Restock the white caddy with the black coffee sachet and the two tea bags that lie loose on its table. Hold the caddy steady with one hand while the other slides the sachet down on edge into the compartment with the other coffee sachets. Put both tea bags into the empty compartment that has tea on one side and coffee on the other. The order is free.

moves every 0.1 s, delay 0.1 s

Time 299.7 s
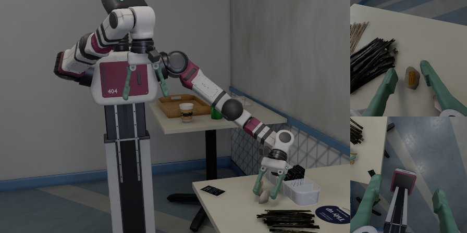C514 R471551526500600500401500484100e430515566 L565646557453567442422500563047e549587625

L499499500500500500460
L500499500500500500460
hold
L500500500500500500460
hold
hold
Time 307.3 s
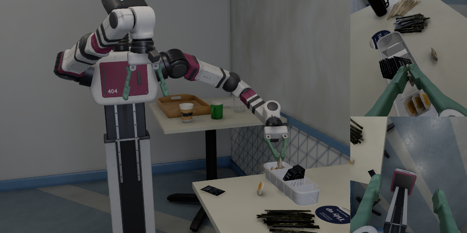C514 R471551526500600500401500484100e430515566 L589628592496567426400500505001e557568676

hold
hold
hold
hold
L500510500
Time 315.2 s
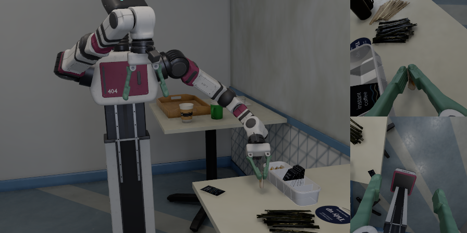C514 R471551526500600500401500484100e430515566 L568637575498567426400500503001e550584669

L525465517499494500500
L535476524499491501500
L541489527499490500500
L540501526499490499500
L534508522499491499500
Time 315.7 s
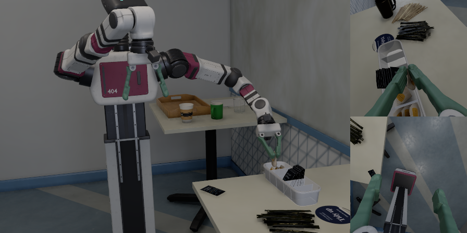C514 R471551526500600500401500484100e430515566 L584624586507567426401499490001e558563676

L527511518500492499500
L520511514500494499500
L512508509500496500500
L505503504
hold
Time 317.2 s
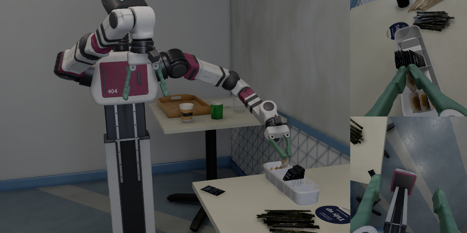C514 R471551526500600500401500484100e430515566 L596628594515567427402500479001e556566679

hold
hold
hold
hold
hold
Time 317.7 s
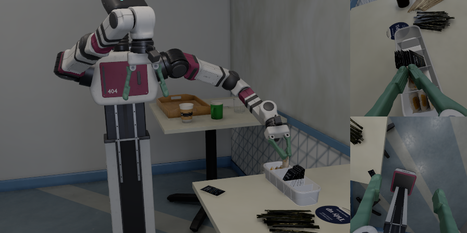C514 R471551526500600500401500484100e430515566 L596628594515567427402500479001e556566679

hold
hold
hold
hold
hold
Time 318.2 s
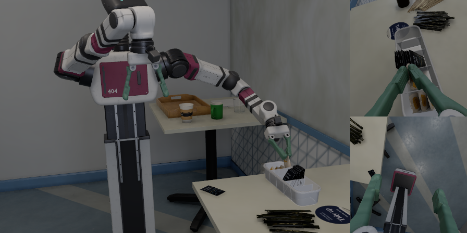C514 R471551526500600500401500484100e430515566 L596628594515567427402500479001e556566679

hold
hold
hold
hold
hold
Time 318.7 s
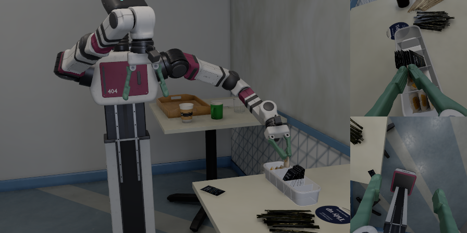C514 R471551526500600500401500484100e430515566 L596628594515567427402500479001e556566679

hold
L500501499
L499504498495500499500
L498507496490501498500
L498512496489500497500
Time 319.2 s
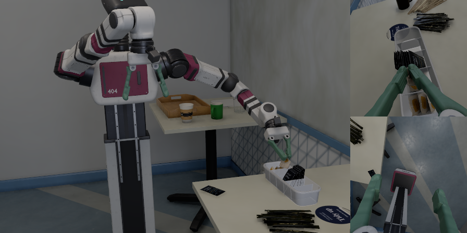C514 R471551526500600500401500484100e430515566 L595630593515563424402499480001e555569679

L498517496490500497500
L499521497494500498500
L499522499
L499519500
L500515500
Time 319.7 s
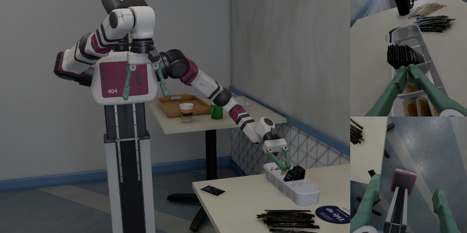C514 R471551526500600500401500484100e430515566 L595640592517553417402500480001e547584676

L500508500
hold
hold
L500499501500500500512
hold
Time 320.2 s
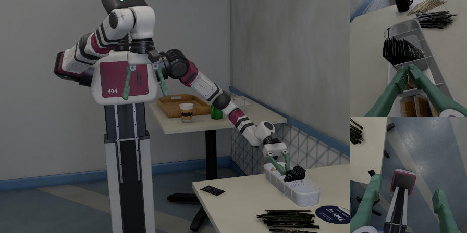C514 R471551526500600500401500484100e430515566 L595643592517553417402500480001e545587674

hold
hold
hold
hold
hold
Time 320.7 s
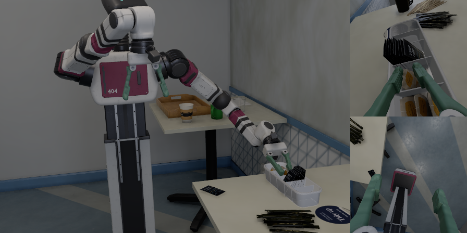C514 R471551526500600500401500484100e430515566 L595643592517553417402500480018e545587674

L500495500
L500487500
L499480501
L499476503
L499477505
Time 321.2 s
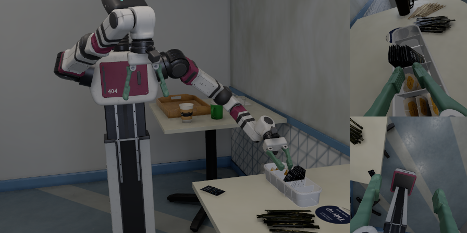C514 R471551526500600500401500484100e430515566 L595636592517553417402500480018e547583677

L499480505
L499487503
hold
hold
hold
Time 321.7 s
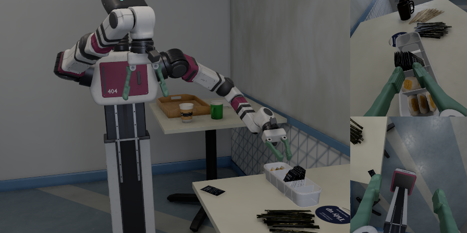C514 R471551526500600500401500484100e430515566 L594629594517553417402500480018e550574682

hold
L488498499502505499504
L474497498505511497500
L461498497506515496500
L451500496506518496500
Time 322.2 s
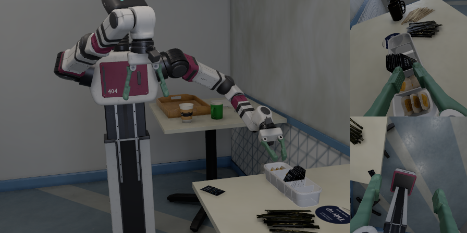C514 R471551526500600500401500484100e430515566 L587628593510557418401504491021e551572683

L444503495505518497500
L441507495504517498500
L441510495502514499500
L441511495500511501500
L443513495498507503500
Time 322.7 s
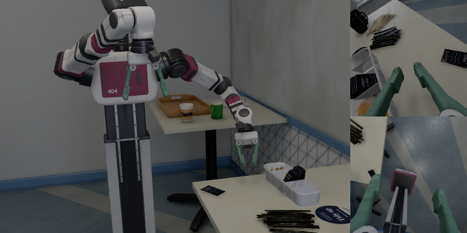C514 R471551526500600500401500484100e430515566 L556632590490562422402509519022e548573686

L447514495498503504500
L455514496499500505500
L463514496499499505500
L472512497499498505500
L480510498500498504500
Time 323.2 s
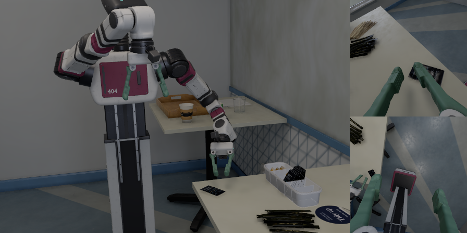C514 R471551526500600500401500484100e430515566 L531640588485558420402503521022e533588688

L489506499
L496502500500500501500
hold
hold
L500507497
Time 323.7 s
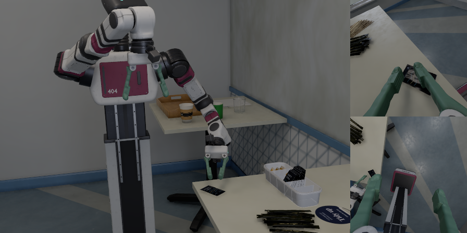C514 R471551526500600500401500484100e430515566 L527642588485557419402500519022e527592688

L499515494
L498518493
L498518494
L499514495
L500510497
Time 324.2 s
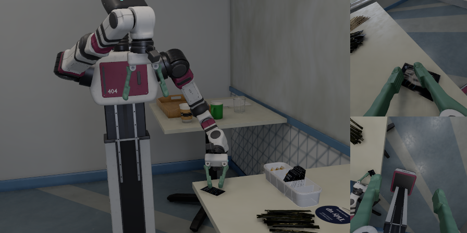C514 R471551526500600500401500484100e430515566 L526650585484557419402500519022e522598684

L500505499
hold
hold
L501502504501502500500
L502503509501505500500
L503504514501508500500
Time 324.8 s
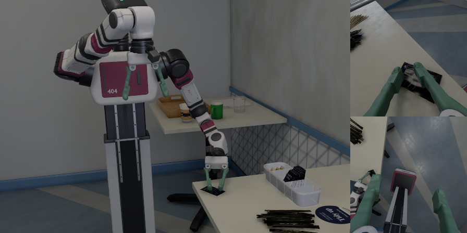C514 R471551526500600500401500484100e430515566 L526652585483557420402500520022e521599683

L504504518501511500500
R501500500 L505504521501514500500
L506504522501516500500
L506504523501516500500
L505504523501516500500
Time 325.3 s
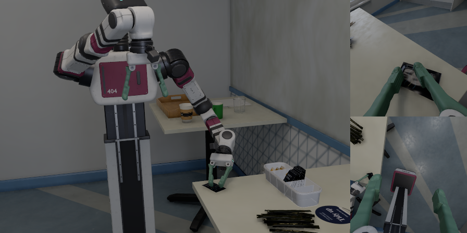C514 R471551526500600500401500484100e430515566 L528651593465556425409500542022e527595684

L505504522502515500500
L505504520502513499500
L504504518501511499500
L504504516501510500500
L504504513502508500500
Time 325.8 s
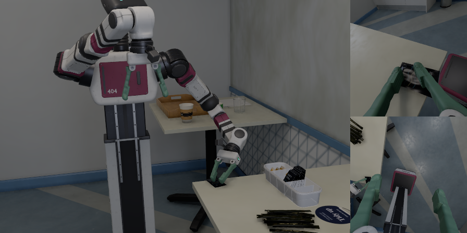C514 R471551526500600500401500484100e430515566 L530651604447556436423501564022e534591684

L503504510502505499500
L502504507
hold
hold
hold
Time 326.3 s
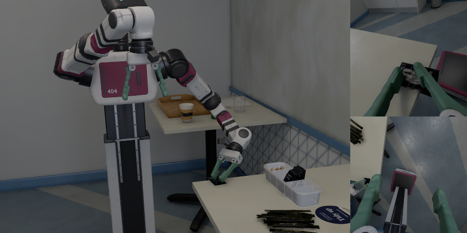C514 R471551526500600500401500484100e430515566 L531651607443557441429501570022e536590683

L501494503
L500486503
L500488500
hold
L499499500
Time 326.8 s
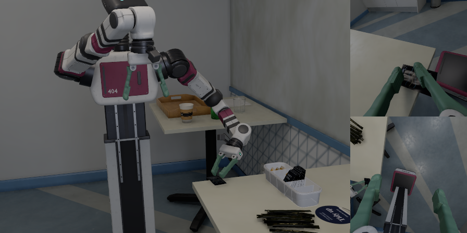C514 R471551526500600500401500484100e430515566 L531647608443558442429500570022e538587686

hold
L501498500500500500540
L504490501500499500540
L509481501501496500540
L521475500503490499540
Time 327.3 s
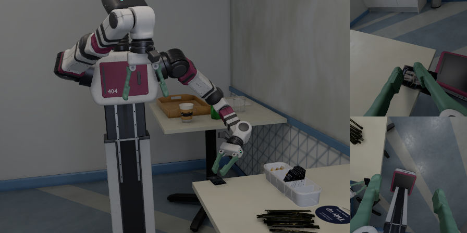C514 R471551526500600500401500484100e429515566 L533644608444558441428500569022e539585686

L533472501505483499540
L544472501506478499540
L551476501507475498540
L555482501507472497540
L555489502507471497540
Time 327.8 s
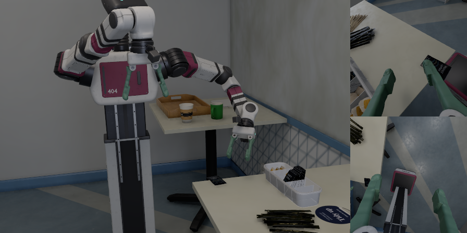C514 R471551526500600500401500484100e430515566 L555630608469567432408496538061e550562691

L554496503507473497534
L551502503507474497500
L545507502506477498500
L538510502505481498500
L529511502504486498500
